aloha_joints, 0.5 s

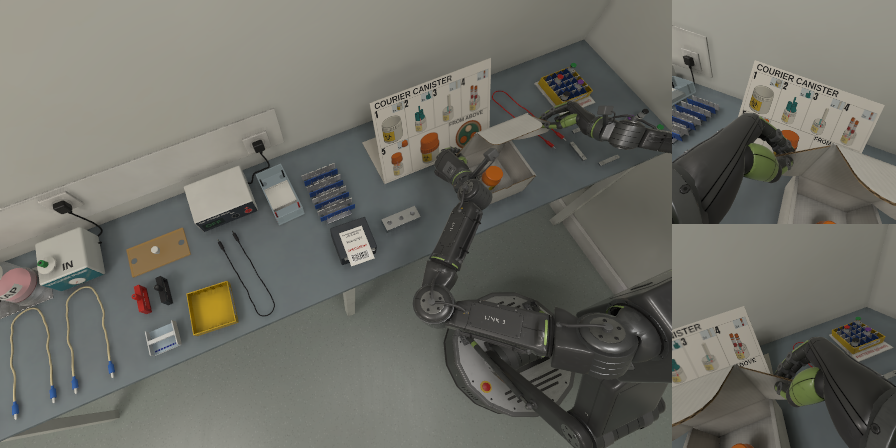R joints 67 48 -74 105 28 -54 121, 610 -137 216, 42 63 -65, 84 -55 0, 0, tips 14 39 124, 23 52 124, 6 53 126, -10 43 56, -22 42 51. L joints 59 49 -64 104 31 -51 112, 613 154 219, 40 -66 -64, -85 -53 1, 0, tips 14 -40 124, 24 -51 125, 6 -55 125, -10 -43 56, -22 -42 51. Torso joints 451. Base. Camera 174 678 1183, 36 -11 -93, -38 -92 -4
[1.036, 0.850, -1.108, 1.822, 0.544, -0.893, 1.961, 0.00, 0.014, -0.040, 0.124, 0.024, -0.051, 0.125, 0.006, -0.055, 0.125, -0.010, -0.043, 0.056, -0.022, -0.042, 0.051, 1.162, 0.832, -1.284, 1.841, 0.487, -0.935, 2.112, 0.00, 0.014, 0.039, 0.124, 0.023, 0.052, 0.124, 0.006, 0.053, 0.126, -0.010, 0.043, 0.056, -0.022, 0.042, 0.051, 0.451, 0.000, 0.000, 0.000]

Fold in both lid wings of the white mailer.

[0.989, 0.590, -1.058, 1.936, 0.319, -1.517, 2.499, 0.00, 0.016, -0.050, 0.119, 0.022, -0.045, 0.123, 0.006, -0.049, 0.122, -0.010, -0.044, 0.056, -0.022, -0.042, 0.051, 1.111, 0.557, -1.218, 1.921, 0.343, -1.563, 2.635, 0.00, 0.016, 0.049, 0.120, 0.023, 0.049, 0.123, 0.005, 0.044, 0.122, -0.010, 0.044, 0.055, -0.021, 0.041, 0.052, 0.452, 0.000, 0.000, 0.000]
